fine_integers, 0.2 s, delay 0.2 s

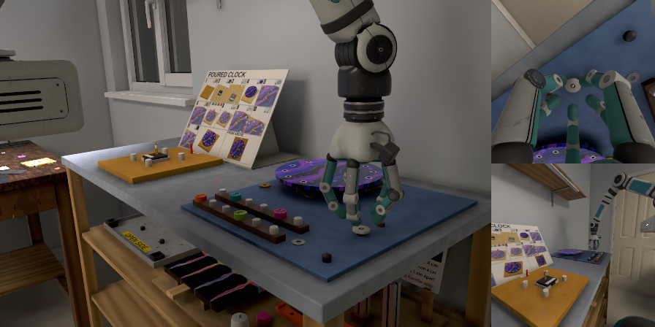R 552 -197 51, 0 0 -100, -5 100 0, 40, tips 0 -28 147, 27 -9 147, 16 23 146, -17 22 146, -26 -9 147. Base. Camera 28 -586 295, 58 77 -24, 79 -61 -4
55182,-19684,5053,-778,31379,-27,3990,0,-2821,14671,2664,-869,14668,1641,2263,14633,-1650,2222,14642,-2643,-876,14670,0,0,0

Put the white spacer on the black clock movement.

55194,-19857,2708,-776,31364,-39,3248,0,-2321,14671,2164,-670,14668,1341,1863,14633,-1350,1822,14642,-2143,-676,14670,-1,-1,-2
